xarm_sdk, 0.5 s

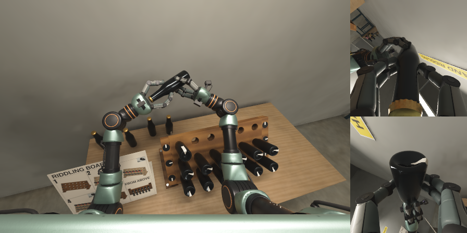R 588 -9 512, 40 88 27, 42 8 -90, 47, tips 0 -32 145, 12 32 147, -12 32 146. L 556 41 505, 56 -80 20, 56 55 62, 44, tips 0 30 145, 12 -32 147, -12 -30 147. Base. Head 0 52. Camera 130 0 862, 62 0 -78, 0 -100 0
right.set_servo_cartesian([588.0, -9.0, 512.0, -73.6, -20.0, -30.2])
right.set_gripper_position(317)
right.move_thumb(0.0, -32.0, 145.0)
right.move_index(11.5, 32.1, 146.7)
right.move_middle(-11.5, 32.2, 146.4)
left.set_servo_cartesian([555.5, 40.8, 504.9, 71.8, 49.2, 21.3])
left.set_gripper_position(297)
left.move_thumb(0.0, 30.2, 145.0)
left.move_index(11.5, -31.9, 147.0)
left.move_middle(-11.5, -30.3, 146.9)
base.move(0.0, 0.0, 0.0)
head.move(0.0, 51.5)

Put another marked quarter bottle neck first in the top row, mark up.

right.set_servo_cartesian([598.5, -47.8, 514.6, -74.0, -26.7, -30.0])
right.set_gripper_position(219)
right.move_thumb(0.0, 1.5, 132.3)
right.move_index(11.5, 5.0, 138.7)
right.move_middle(-11.5, 5.1, 138.4)
left.set_servo_cartesian([521.7, 98.8, 473.9, 81.2, 42.7, 27.5])
left.set_gripper_position(489)
left.move_thumb(0.0, 45.0, 145.9)
left.move_index(11.5, -45.8, 146.8)
left.move_middle(-11.5, -44.2, 146.7)
base.move(-0.1, -0.1, 0.0)
head.move(-0.1, 51.6)
